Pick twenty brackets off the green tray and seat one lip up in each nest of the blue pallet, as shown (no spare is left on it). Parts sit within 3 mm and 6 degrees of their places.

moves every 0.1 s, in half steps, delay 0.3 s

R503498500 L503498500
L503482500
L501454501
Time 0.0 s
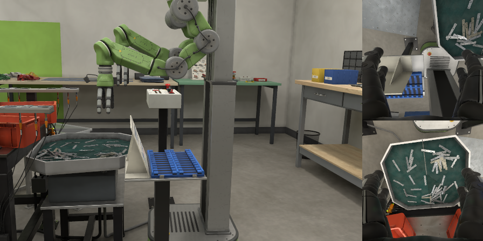C511 R425537711500600500508500400126t518426647i518574647m482574647r482426647e493502732 L420558624500600500492500600126t518574647i518426647m482426647r482574647e494513633

R501500501 L500452500
L501474501e500478500
L503494500e503488500
hold
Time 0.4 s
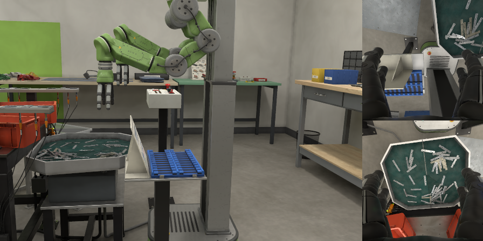C511 R425537711500600500508500400126t518426647i518574647m482574647r482426647e493502732 L420552625500600500492500600126t518574647i518426647m482426647r482574647e494511633

hold
hold
hold
R503498500
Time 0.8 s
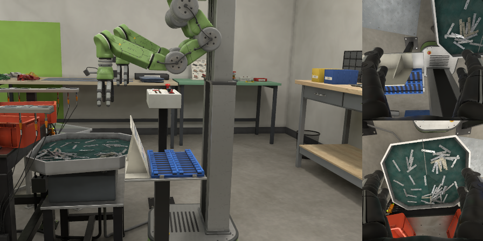C511 R425537711500600500508500400126t518426647i518574647m482574647r482426647e493502732 L420550624500600500492500600126t518574647i518426647m482426647r482574647e494508633

L504498501
hold
R503498500 L501498501
hold
B500500501
B498501508
R503500500 B495502520
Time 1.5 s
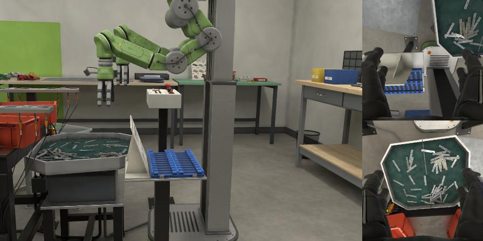C511 R425536711500600500508500400126t518426647i518574647m482574647r482426647e493501732 L420550625500600500492500600126t518574647i518426647m482426647r482574647e494507633

B492503534
B490503547
B487504557
R503498500 B485505566
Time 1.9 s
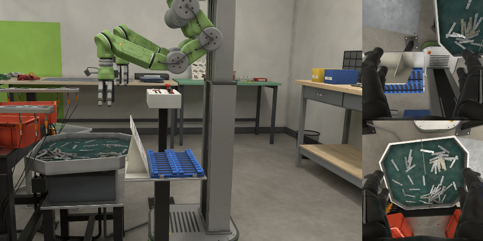C511 R425537707500600500511500401126t518426647i518574647m482574647r482426647e493501730 L423550621500600500488500599126t518574647i518426647m482426647r482574647e499507631

B483506573
B483506577
B482505578
B482505577
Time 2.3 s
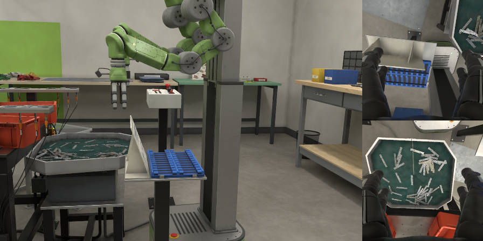C511 R428537692500600500526500403126t518426647i518574647m482574647r482426647e492501725 L439550606500600500474500597126t518574647i518426647m482426647r482574647e510507628

B483505572
B485505565
B487504557
B490504546
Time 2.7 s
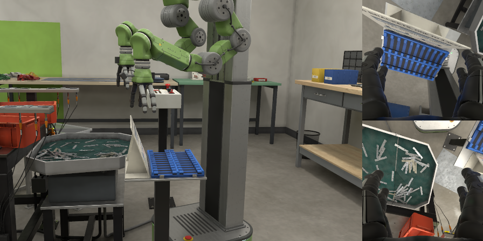C511 R436537670500600500547500412126t518426647i518574647m482574647r482426647e491501717 L466550589500600500453500588126t518574647i518426647m482426647r482574647e531507626

B493503533
B496502520
hold
hold
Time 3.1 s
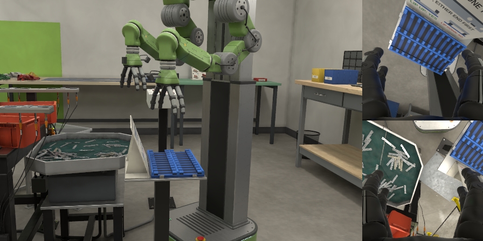C511 R446536655500600500561500421126t518426647i518574647m482574647r482426647e491501710 L489550580500600500439500579126t518574647i518426647m482426647r482574647e546507628

hold
hold
hold
hold
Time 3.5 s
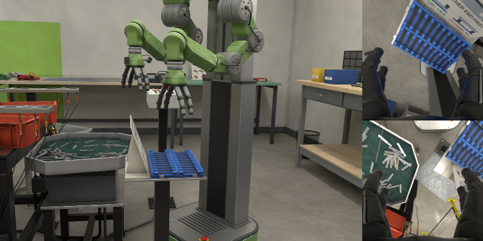C511 R447537652500600500564500423126t518426647i518574647m482574647r482426647e491501709 L494550579500600500436500577126t518574647i518426647m482426647r482574647e549507628

hold
hold
hold
hold
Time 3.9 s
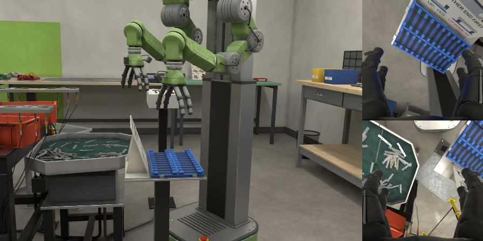C511 R447537652500600500564500423126t518426647i518574647m482574647r482426647e491501709 L493550579500600500436500577126t518574647i518426647m482426647r482574647e549507628

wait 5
R479508519500516503500t500504500i500496500m500496500r500504500 L505498483500494500500
R455516537503532506500t500510500i500490500m500490500r500510500 L511498461500488500500e491490486
R441522549503540508500t500512500i500488500m500488500r500511500 L520500440500484500500e486486476
R434526553505544510500t500510500i500489500m500489500r500511500e500516500 L528500425500480500500e485494469
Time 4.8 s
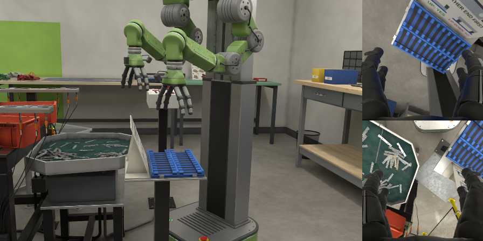C511 R447537653500600500563500422126t518426647i518574647m482574647r482426647e491502709 L494550579500600500436500577126t518574647i518426647m482426647r482574647e549507628

R429528559505550510500t500507500i500489500m500489500r500511500 L539498419499476501500
R423528562505554510500t500505500i500489500m500489500r500511500 L551496419497474500500
R419530567505556513500t500505500i500489500m500489500r500511500 L565498424499474499500
R413532570506558514500t500506500i500489500m500489500r500511500 L575498431499472499500
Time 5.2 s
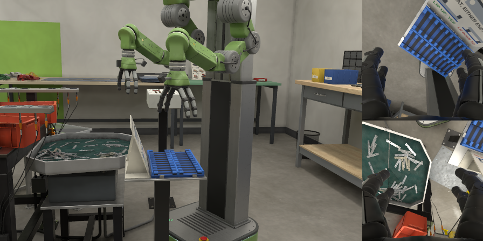C511 R436541661496600503541504409107t518438647i518561647m482561647r482438647e491506709 L497550567500600501428499569126t518574647i518426647m482426647r482574647e546506623

R411532573506562514500t500507500i500489496m500489496r500511496e464528486 L586498443497472500500e505496486
R409532574506562514500t500508499i500489491m500489491r500511491e477510492 L595498454497472500500e518508489
R408534576506564514500t500509500i500488486m500488486r500512486e483496498 L600498462499470499500e519510491
R407534574506564514500t500509496i500489487m500489487r500511487 L602498469499470499500
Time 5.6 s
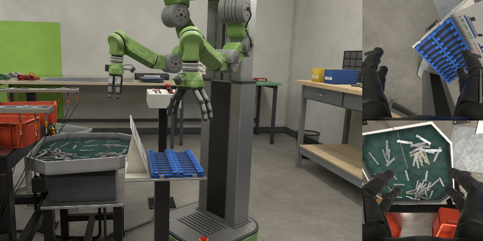C511 R416549677491599509496509401085t518446647i518547647m482547647r482453647e484513706 L512550549500600501414499552126t518574647i518426647m482426647r482574647e546504616

R404532572506564514500t500509493i500490492m500490492r500511492 L605500475499470499500
R404534572506562514500t500509489i500490496m500490496r500510496 L607500482499472499500
R408534573506562514500t500512487i500494499m500494499r500509499 L606498489499472499500
R412532571506560514500t500510491i500495500m500495500 L606498495500470497500
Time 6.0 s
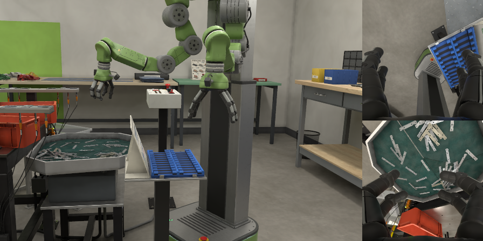C511 R399555691489598517456511411061t518456646i518533634m482533634r482467634e477512704 L530550542499600501406499535126t518574647i518426647m482426647r482574647e550505614

R415530568505558515500t500508495i500495500m500495500r500504500 L606498500500470497500
R417528562503554514500t500506499i500496500m500496500 L604498506499472499500
R424526558505550513500t500505500 L595500509499476499500
R430524555505548513500t500506500 L582500511500478497500
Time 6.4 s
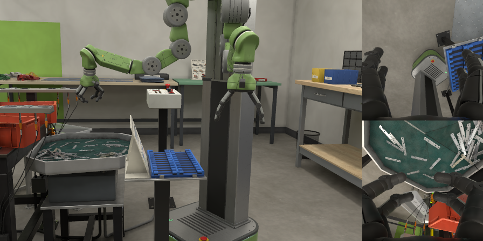C511 R380562706491596526421509440038t518470632i518524631m482524631r482477631e460514704 L552550539499600500401499514126t518574647i518426647m482426647r482574647e554505614

R437522550503544511500t500504499i500497499m500497499r500503499 L566500512501482499500
R445518542502536510500t500502500i500499500m500499500r500501500 L547498511501488499500
R466510525502522507500t500501499i500497499m500497499r500503499 L526498508499494499500
Rt500501500i500501500m500501500r500499500e487492502 L509500503499498499500e501514499
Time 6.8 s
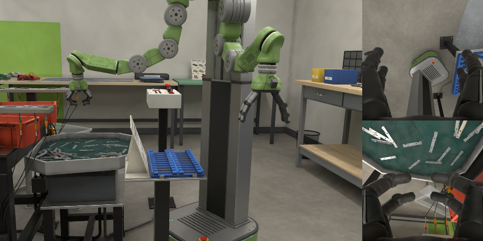C511 R364568719495595532404504474028t518477631i518521631m482521631r482479631e443511705 L572550540499600500400499496126t518574647i518426647m482426647r482574647e559504614

hold
hold
L503500500
R501504501 L501506501
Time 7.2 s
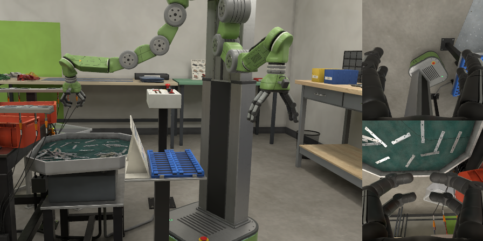C511 R356571725498594534400501492023t518479630i518519630m482519630r482481630e434506707 L578550542500600500401500490126t518574647i518426647m482426647r482574647e560505614

R501516501e500516500 L501516501e501516499
R501526501e499530499 L501526501e500528497
R503536500e499540499 L501538501e501538499
R500544500e499540499 L501546501e500542500
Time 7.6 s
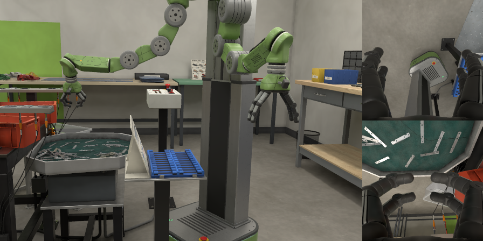C511 R356571725497594534400500491024t518480631i518520630m482520630r482480630e435507707 L578551541500600500401500490126t518574647i518426647m482426647r482574647e560506614

R503552500e499544499 L501554501e500548500
R503550500e499546499 L501550501e500548500
R503546500e499546499 L503544500e501546499
R500540500e499544499 L501540501e500544497
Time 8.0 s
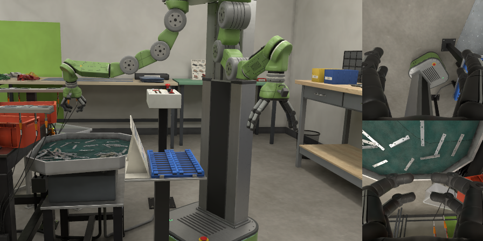C511 R356579725497594534400500491024t518480631i518520630m482520630r482480630e435514707 L578558541500600500401500490126t518574647i518426647m482426647r482574647e560513614

R501544501e499544499 L501546501e499546499
R501544501e499544499 L501548501e500546500
R501544501e499546499 L503546500e500544497
R501542501e499546499 L501544501e500544497
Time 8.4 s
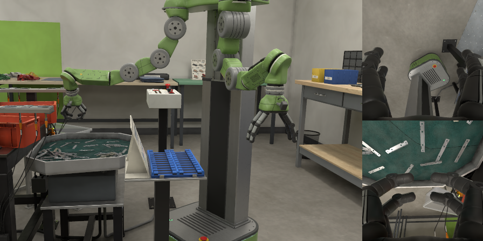C511 R356591725497594534400500491024t518480631i518520630m482520630r482480630e435526707 L578570542500600500401500490126t518574647i518426647m482426647r482574647e560526614

R501544501e500544500 L500542500e500544497
R501542501e499544499 L500542500e500544497
R503544500e499544499 L501544501e500544497
R503542500e499544499 L501544501e500544500
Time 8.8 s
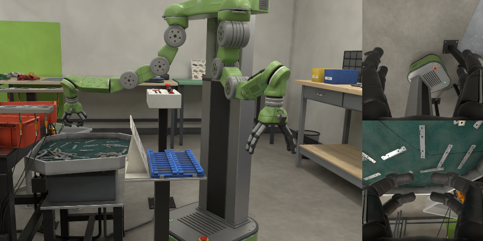C511 R356599725497594534400500491024t518480631i518520630m482520630r482480630e435534707 L578578542500600500401500490126t518574647i518426647m482426647r482574647e560533614

R500540500e499542499 L503542500e501542499
R500540500e499542499 L503542500e500542497
R501540501e500542500 L501542501e500542500
R501538501e500542500 L501540501e500542500
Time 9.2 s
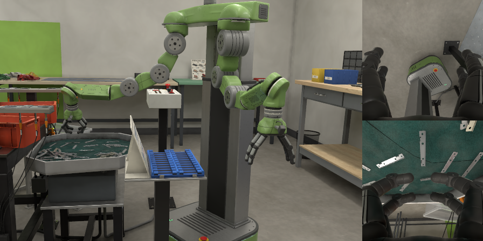C511 R356609725497594534400500491024t518480631i518520630m482520630r482480630e435543707 L578588542500600500401500490126t518574647i518426647m482426647r482574647e560542614

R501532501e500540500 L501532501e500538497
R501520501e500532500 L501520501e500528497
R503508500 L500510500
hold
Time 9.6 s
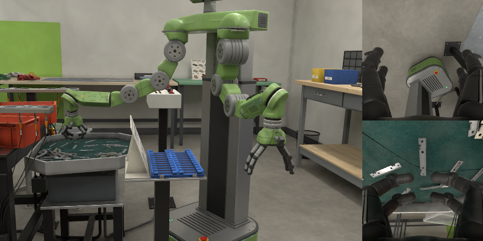C511 R356617725497594534400500491024t518480631i518520630m482520630r482480630e435552707 L578597542500600500401500490126t518574647i518426647m482426647r482574647e560551614

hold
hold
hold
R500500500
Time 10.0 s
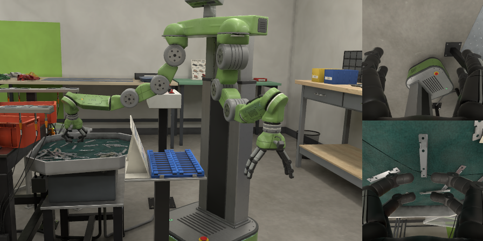C511 R356620725497594534400500491024t518480631i518520630m482520630r482480630e435556707 L578599541500600500401500490126t518574647i518426647m482426647r482574647e560555614

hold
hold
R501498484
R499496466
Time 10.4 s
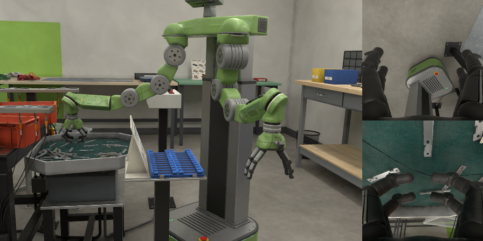C511 R356620725497594534400500491024t518480631i518520630m482520630r482480630e435556707 L578599541500600500401500490126t518574647i518426647m482426647r482574647e560555614

R499496448
R499500439500498500500
R499506448
R499510463
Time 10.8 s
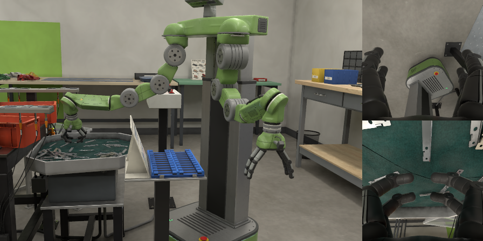C511 R356620721497594534400500491024t518480631i518520630m482520630r482480630e434556705 L578599542500600500401500490126t518574647i518426647m482426647r482574647e560555614

R501508482
hold
hold
hold
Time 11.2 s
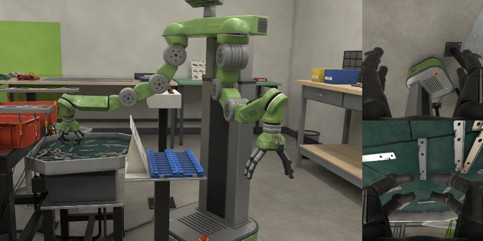C511 R355621711497594534400500490024t518480631i518520630m482520630r482480630e433555701 L578599541500600500401500490126t518574647i518426647m482426647r482574647e560555614

R501516501t500505500i500495500m500495500r500505500
R501530501
R501528501t500505500
R501518501t500503500i500495500m500495500r500505500
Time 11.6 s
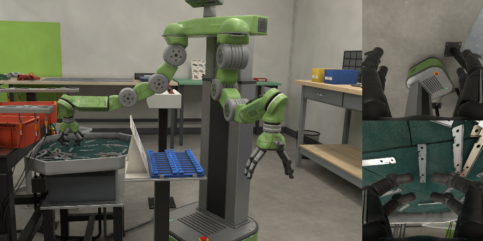C511 R355623710497594534400500490023t518481631i518519630m482519630r482480630e433555700 L578599541500600500401500490126t518574647i518426647m482426647r482574647e560555614

Rt500502500i500495500m500495500r500505500
R503504500t500502500
R503504500t500503500i500496500m500495500r500505500
Rt500503501i500496501m500495501r500505501
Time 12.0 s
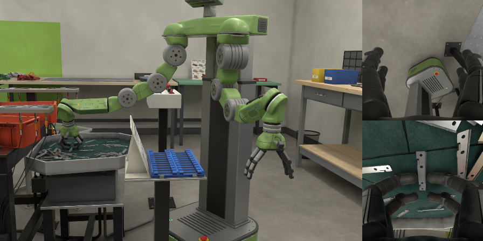C511 R355627710497594534400500491012t518486630i518514630m482514630r482486630e432555700 L578599541500600500401500490126t518574647i518426647m482426647r482574647e560555614

Rt500503501i500496501m500495500r500505500
Rt500498501i500501501m500495500r500505500
Rt500501499i500498498m500498498r500502498 L501498501
Rt500503498i500495497m500496497r500504497
